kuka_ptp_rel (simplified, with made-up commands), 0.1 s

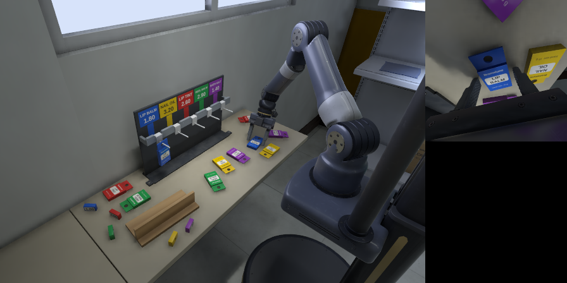R joints 28 58 86 24 54 35, 455 -126 20, -7 42 -91, -99 -17 0, 64. Torso joints 541. Base. Camera -53 747 737, 54 -60 -59, -73 -68 2

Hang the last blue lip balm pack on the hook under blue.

PTP_REL {A1 -0.02, A2 0.10, A3 -0.05, A4 0.02, A5 -0.05, A6 -0.01}
